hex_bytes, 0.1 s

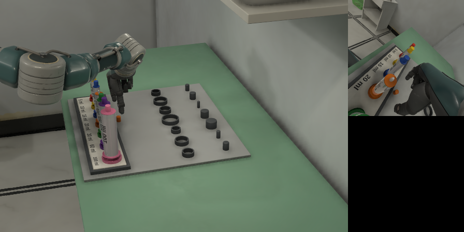R -179 736 1511, 0 100 1, -33 -1 94, 45, tips 15 4 125, 15 84 126, 6 43 74, -10 40 66, -21 39 59. Camera 805, -1 46 89, 100 2 0

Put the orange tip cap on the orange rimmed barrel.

800800800800800800A838008338048007C5804800800800800800800800800800
